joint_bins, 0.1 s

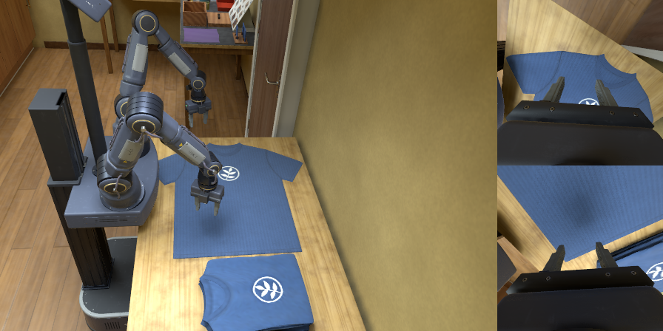R joints -5 23 -7 123 -29 38 -44, 367 -223 158, -1 0 -100, 92 -39 0, 60. L joints 12 15 -5 122 -28 41 -63, 350 316 173, 0 0 -100, 92 39 0, 60. Torso joints 579. Base. Camera 309 -1176 1206, 15 74 -65, 99 -13 9

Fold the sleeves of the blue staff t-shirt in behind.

136 133 126 131 121 117 117 134 130 137 127 131 121 116 124 134 128 128 128 128
